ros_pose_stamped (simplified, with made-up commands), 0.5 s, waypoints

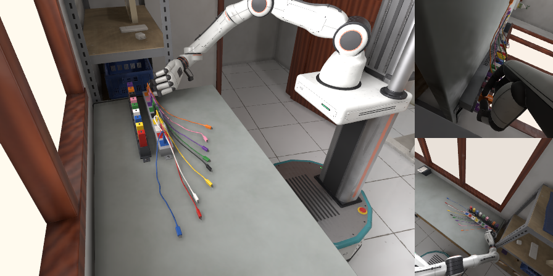R 783 -352 53, 95 -8 -30, 7 100 -3, 1, tips 21 50 155, 26 80 158, 9 64 89, -15 61 80, -31 60 73. Base. Camera 882 820 651, -25 -76 -61, -95 31 0
pose: {position: {x: 0.7834, y: -0.3520, z: 0.0534}, orientation: {x: 0.018, y: 0.805, z: -0.035, w: 0.592}}
gripper: {position: 0.0006}
thumb: {thumb_x: 0.0211, thumb_y: 0.0501, thumb_z: 0.1553}
index: {index_x: 0.0261, index_y: 0.0803, index_z: 0.1579}
middle: {middle_x: 0.0093, middle_y: 0.0638, middle_z: 0.0894}
ring: {ring_x: -0.0146, ring_y: 0.0607, ring_z: 0.0798}
little: {little_x: -0.0312, little_y: 0.0596, little_z: 0.0727}
base: {forward: 0.0000, left: 0.0000, turn_left: 0.000}

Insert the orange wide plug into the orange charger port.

pose: {position: {x: 0.7839, y: -0.3534, z: 0.0490}, orientation: {x: 0.019, y: 0.808, z: -0.034, w: 0.588}}
gripper: {position: 0.0000}
thumb: {thumb_x: 0.0269, thumb_y: 0.0766, thumb_z: 0.1402}
index: {index_x: 0.0313, index_y: 0.0542, index_z: 0.1407}
middle: {middle_x: 0.0093, middle_y: 0.0637, middle_z: 0.0895}
ring: {ring_x: -0.0150, ring_y: 0.0609, ring_z: 0.0790}
little: {little_x: -0.0307, little_y: 0.0596, little_z: 0.0723}
base: {forward: 0.0000, left: -0.0001, turn_left: 0.000}
